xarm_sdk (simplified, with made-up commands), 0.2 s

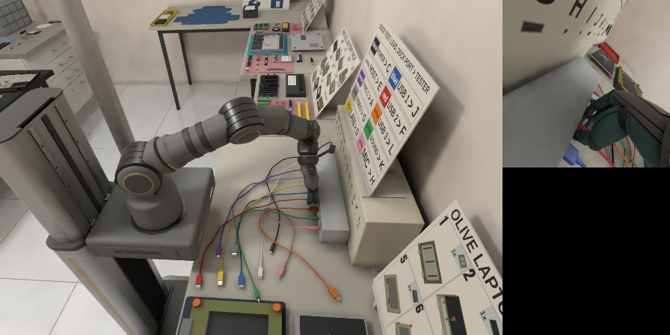R 490 155 45, 7 -3 -100, -2 -100 2, 10, tips 12 27 104, 19 50 105, 2 49 104. Base. Camera 385 -504 776, -10 74 -67, 100 8 -5
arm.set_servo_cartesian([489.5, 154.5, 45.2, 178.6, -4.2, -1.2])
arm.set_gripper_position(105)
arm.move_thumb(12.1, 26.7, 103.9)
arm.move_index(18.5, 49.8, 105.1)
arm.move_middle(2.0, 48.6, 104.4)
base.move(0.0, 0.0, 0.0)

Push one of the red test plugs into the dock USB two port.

arm.set_servo_cartesian([497.0, 155.4, 45.2, 178.8, -5.0, -2.8])
arm.set_gripper_position(0)
arm.move_thumb(16.9, 53.6, 92.0)
arm.move_index(17.5, 34.9, 99.1)
arm.move_middle(3.8, 36.3, 97.8)
base.move(0.0, -0.1, 0.0)
